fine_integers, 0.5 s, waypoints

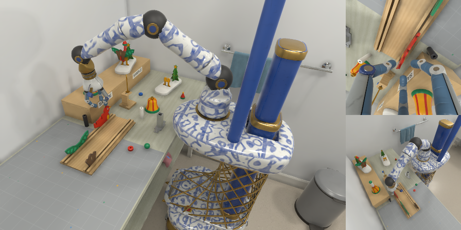R 576 142 145, -8 -16 -98, 100 -1 -8, 38, tips 0 -27 147, 23 13 147, -24 13 147. Base. Camera -36 857 766, 25 -75 -61, -93 -36 6
57585,14189,14533,21802,21657,-2616,3795,0,-2701,14668,2323,1324,14704,-2363,1344,14686,0,0,0

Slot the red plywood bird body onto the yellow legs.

57631,14125,9958,21798,21660,-2618,1712,0,-1680,14668,1296,749,14714,-1391,769,14694,41,77,4
